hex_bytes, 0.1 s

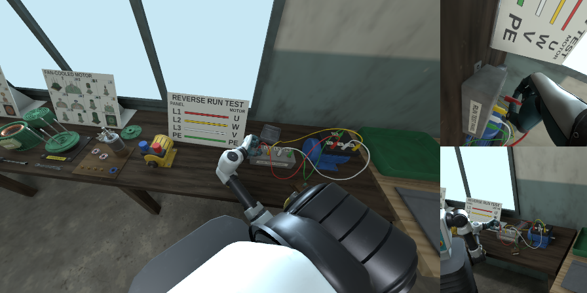R 207 543 437, 94 32 14, -14 -2 99, 1, tips 18 35 106, 19 57 107, 7 45 63, -10 43 56, -22 42 51. Base. Head -33 49. Camera 1442, 1 78 63, 100 -2 0

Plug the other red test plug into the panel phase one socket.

8177FA80C800800800FFF800800800800800800800800800800800800800800800800800800800800
